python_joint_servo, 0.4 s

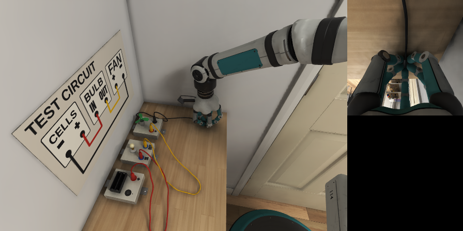R joints 18 36 90 -6 61 113, 585 -195 875, -15 -5 -99, -61 -78 13, 18, tips 0 -18 144, 18 -5 144, 7 10 142, -12 16 144, -11 -4 142. Torso joints 602. Camera 464 326 1452, 33 -61 -72, -88 -47 -1
arm.servo_j([0.316, 0.634, 1.566, -0.101, 1.069, 1.975])
arm.gripper.move(0.018)
arm.move_thumb(0.000, -0.018, 0.144)
arm.move_index(0.018, -0.005, 0.144)
arm.move_middle(0.007, 0.010, 0.142)
arm.move_ring(-0.012, 0.016, 0.144)
arm.move_little(-0.011, -0.004, 0.142)
torso.move(0.602)

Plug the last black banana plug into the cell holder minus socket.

arm.servo_j([0.299, 0.567, 1.609, -0.097, 1.090, 1.973])
arm.gripper.move(0.000)
arm.move_thumb(0.000, -0.008, 0.139)
arm.move_index(0.002, -0.002, 0.135)
arm.move_middle(0.001, 0.002, 0.136)
arm.move_ring(-0.002, 0.004, 0.137)
arm.move_little(-0.001, -0.001, 0.136)
